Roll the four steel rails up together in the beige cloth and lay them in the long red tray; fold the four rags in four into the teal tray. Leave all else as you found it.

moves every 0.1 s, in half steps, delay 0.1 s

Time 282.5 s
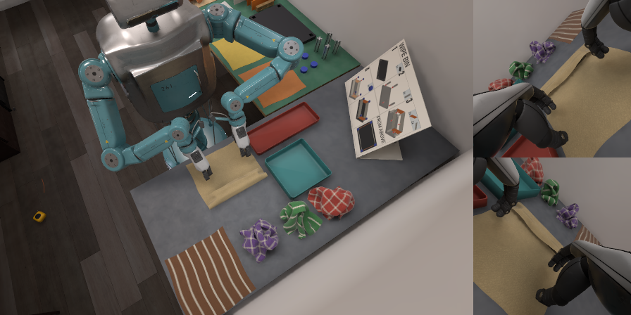C564 R453739360493599509554512416046t515516624i521577625m504577625e376714360 L492739384495599510453488587045t515483624i521423625m504423626e540674444

R470520529487508490500t500504500i500495500m500495500 L487518536486492492500t500496500i500505500m500505500
R477524530488504493500t500504500i500495500m500495500 L485524531488496493500t500496500i500505500m500505500
R482528529489500495500t500504500i500495500m500495500 L484528525490500494500t500496500i500505500m500505500
R485528524492500495500t500504500 L487528520492500495500t500496500
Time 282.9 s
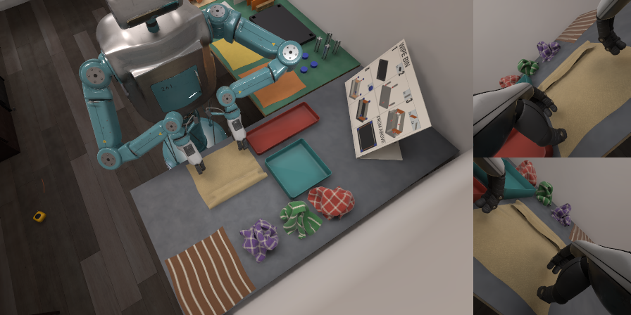C564 R448744366500600500551500414035t515521624i521571625m504571625e369718364 L489744391500600500449500586035t515478624i521429625m504429626e540680446

R490526515495500497500i500498500e481504507 L493526512495500497500t500496499i500503499m500502499
R496522507t500508498i500495499m500497499 L496524507t500499500i500501500m500501500
R500522500t500502500i500499500m500499500 L499522502t500497500i500502500m500502500
R500520500500500500500i500501500 L500520500t500494499i500504500m500503500
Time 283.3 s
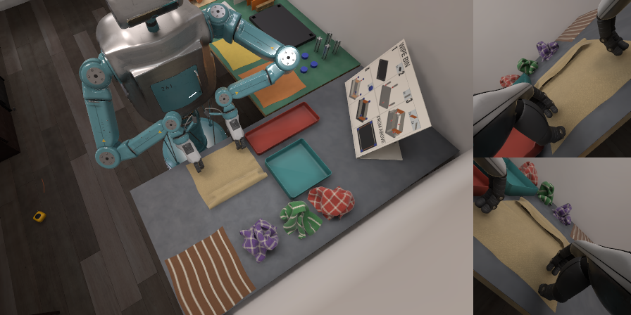C564 R447749368501600498551498414026t516527624i521567625m504568625e366719365 L488749392501600498449502586029t516475624i521432625m504431625e539684446

R500512500t500497501 L500512500t499500500i500499500m500499500
Lm500499500
Rt500498500 Lt500504501m500498500
Lt500505501
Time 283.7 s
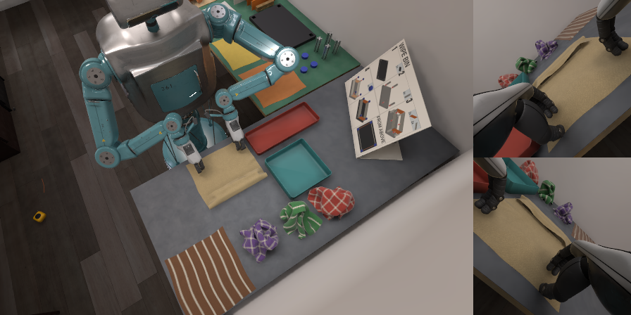C564 R447750367502600498551497414028t515526624i521569625m504569625e366720366 L488750392501600498449502586027t515473624i521431625m504431625e539684446

Rt500499500i500499500m500499500 L502502501t500502501i500501500m500501500
R498504499t500503500i500498500 Lt500498500i500502500
R499504497t500507499i500496499m500498499 L501502498t500494499i500504499m500503499
R502504497t501512498i500493499m500496499 L502504497t501488497i499507498m500504498
Ri500494499 L503502495t501490498m500504499
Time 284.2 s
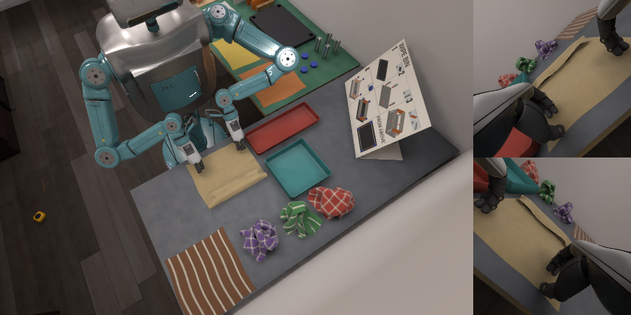C564 R447750367501600498551497414020t515531623i521565624m504567625e366720366 L488750392501600498449502586020t515469623i521435624m504433624e539684446

R502502497t501510497i500494498m500496499 Lt501490498i500506499m500504500
R500500496t500505499i500497499m500497500 L502500497t500497499i500503500m500502500
R502500497t500506498i500495499m500496499 Lt500495498i500504499m500503499
R502500497 L502500497t500495498i500505499m500504499
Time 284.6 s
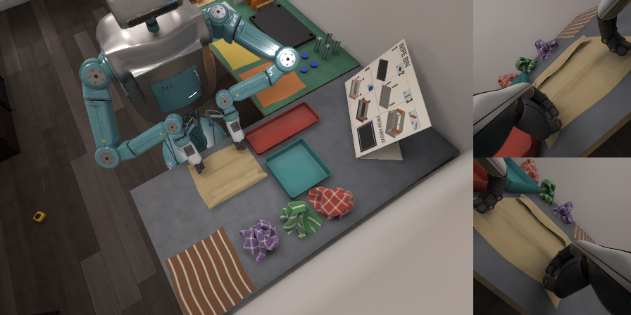C564 R447751366501600498551497414005t516540621i521559623m504562624e366719366 L488751391501600498449502586006t516460621i521440623m504437624e539684446

R502500497t500505499i500496500m500497500 L502500497
R502500497i500497500m500497500 L502500497
R502500497t500503500 L502500497t500497500i500502500m500502500
R502500497t500503499i499497499m500497499
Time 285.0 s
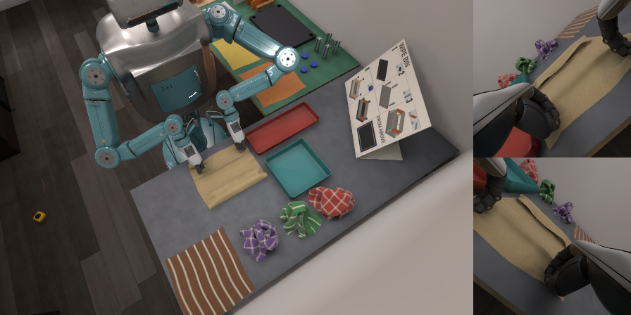C564 R448751366501600498551497414000t516544620i521556623m504559624e366719365 L489751391501600498449502586000t516457620i521444623m504441623e539684446

Rt500504499i499496499m500497500 L501500498t500497500i500502500m500502500
R501500498 L502500497t500499500
R502500497 Lt499508504i500498502m500501502
R502500497t501504499i500496499m500498500 L502500497t499507503i500496502m500497502
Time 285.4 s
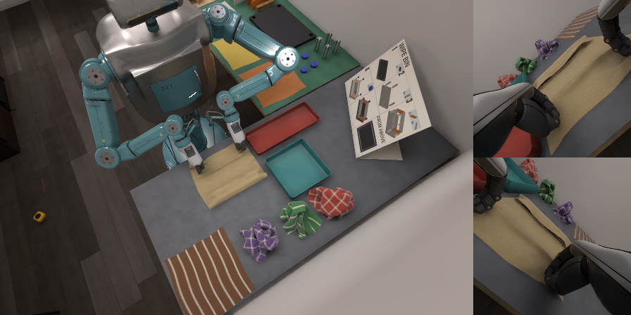C564 R448751365501600498551497414000t515545620i520555624m504556624e366719365 L489751390501600498449502586000t516457621i521444624m504442624e539684446

R502500497 Lt500501501i500500501m500499501
Rt501505499i500495499 L503502499t500500502i500501501m500503501
R501500498i500494498m500499499 L504502498t500499501i500503500
R502500497m500499500 Lt499499501i500504500m500504500
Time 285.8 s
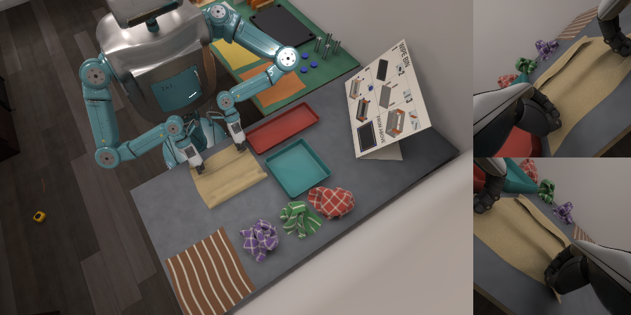C564 R448751365501600498551497414000t515546621i521555624m504554623e366719365 L490750389501600498449502586001t516460624i521444625m504444626e539684446

Rt501506498i500494498m500498500 L501504498t499496500i500505500m500505500
Lt499495500m500505500
Ri499493498 Lt500495500i500505500m500505500
Rm500498499 Lt500494500i500506499m500506500
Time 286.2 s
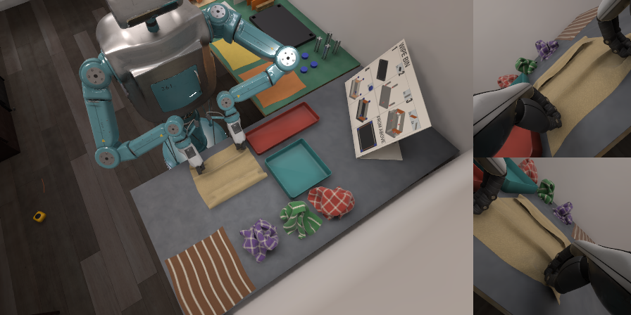C564 R448751364501600498551497414000t515546621i521555624m504553624e367719365 L489750389501600498449502586000t515459625i521447626m504449626e539684446

R500502500 Lm500502500
Rt502507497i500493497 Lt501491497i499507498m500503499
Lt501482494i499512496m500506497
Lt502478492i498514494m500508496
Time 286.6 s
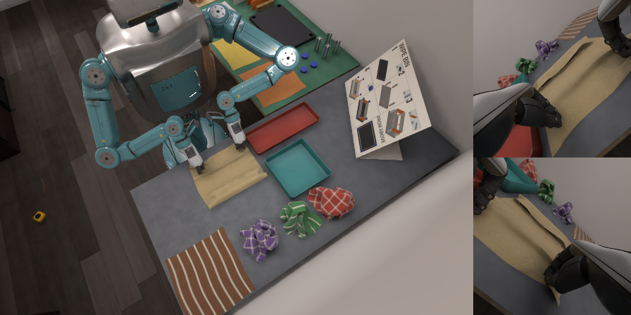C564 R448751364501600498551497414000t515546621i521554624m504553623e367719365 L489750389501600498449502586000t515458626i521449626m504452626e539684446

hold
Lm501506497
Li500513495
hold
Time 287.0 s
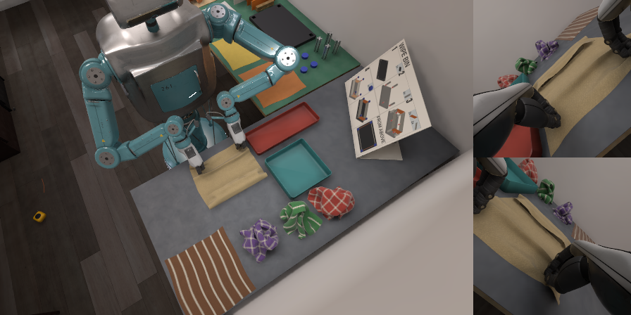C564 R448751364501600498551497414000t515546621i521554624m504553623e366719365 L489750389501600498449502586000t514457625i521450626m503454625e539684446

L503502499t503480493m501505498
L503494499505500503500t502488495i496506497m501501498
L502488497510500506500t501496498i496502499m500499499e504478493
L499486497508500505500t501508500i497493501m500492500
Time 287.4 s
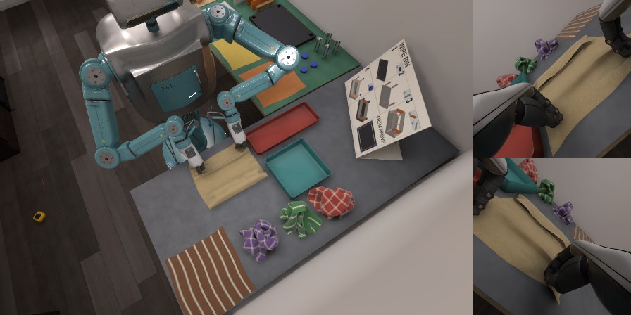C564 R448751364501600498551497414000t515546621i521554624m504553623e367719365 L490749389499600502449498586000t513453624i523451625m503451625e539682446

L500490500505500503500t502503500i499499500m501499500
L499496502503500502500t502507500i499494500m501495500
Lt502511500i500488501m500491500
Lt501512500i500489500m500488500
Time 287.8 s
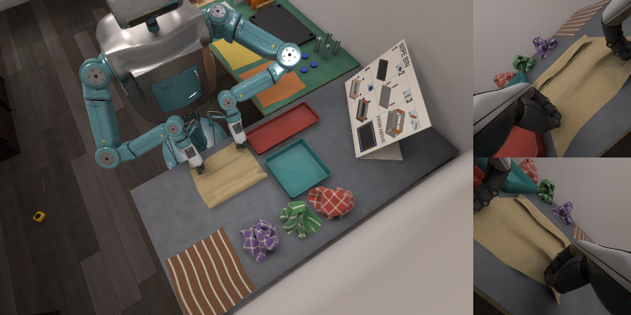C564 R448751364501600498551497414000t515546621i521554624m504553623e367719365 L489748389497600504449495586000t515461624i522445625m504446625e540680445

L500500500i500492500
hold
hold
hold
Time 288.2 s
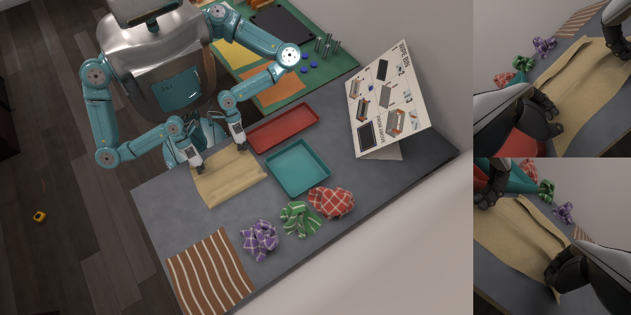C564 R448751364501600498551497414000t515546621i521554624m504553623e367719365 L489748389497600504449495586018t515469624i522437625m504436625e540680445

Lt500503500i500497500m500498500
L499500502m500497500
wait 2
Lt501503500i499497500m500497500
Lt501504500i499496500
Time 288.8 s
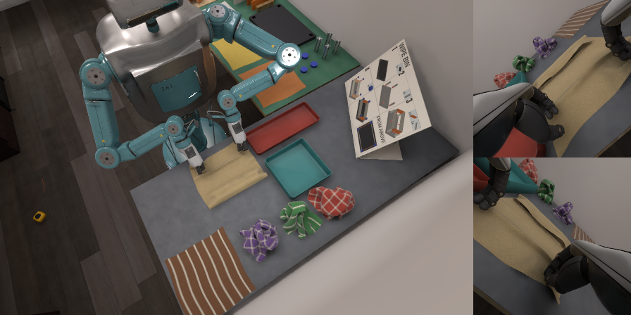C564 R448751364501600498551497414000t515546621i521554624m504553623e367719365 L489748390497600504449495586024t515473624i521434625m504433625e540680445

L499500502
hold
Lt500503500i500497500m500497500
hold
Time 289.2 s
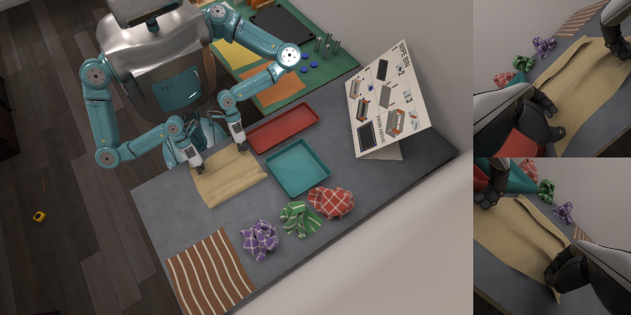C564 R448751364501600498551497414000t515546621i521554624m504553623e367719365 L489748390497600504449495586031t515476624i521430625m504431625e540680445

L499502502m500497500
hold
hold
L500506500
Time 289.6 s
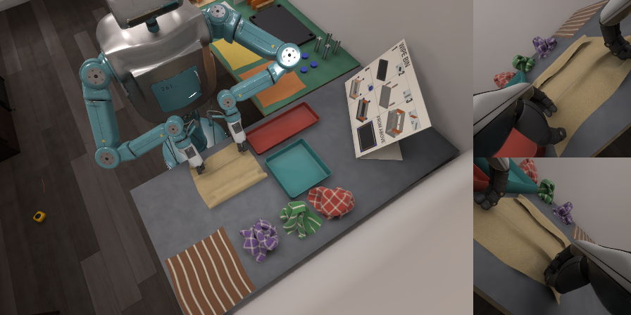C564 R448751364501600498551497414000t515546621i521554624m504553623e367719365 L489748390497600504449495586035t515478624i521428625m504428625e540680445

L500510500
L500512500
L500512500
hold
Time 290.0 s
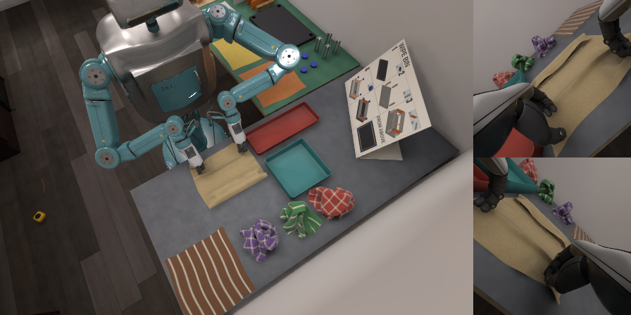C564 R448751364501600498551497414000t515546621i521554624m504553623e367719365 L489750390497600504449495586035t515478624i521428625m504428625e539682446

hold
L502504501t500499500i501500500m500501500
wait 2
L500504500t500501500
L501504498t500496500i500502500m500501500
Lt500499500i500501500
